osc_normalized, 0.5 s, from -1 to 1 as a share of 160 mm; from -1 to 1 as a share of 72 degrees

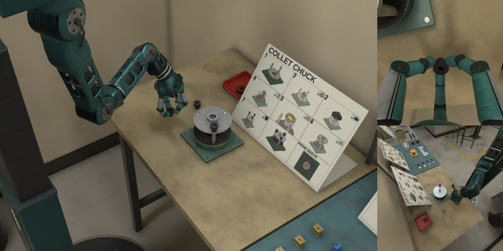R 432 87 914, 1 0 -100, -71 70 -1, 22, tips 0 -18 152, 17 10 152, -18 10 152. Base. Camera -266 -998 2101, 41 58 -70, 81 -59 -1

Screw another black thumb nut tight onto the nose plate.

[0.152, -0.320, 0.515, -0.002, 0.000, 0.213, 0.92, 0.000, 0.023, -0.011, -0.032, -0.019, -0.021, 0.032, -0.017, -0.025, 0.000, 0.000, 0.000]
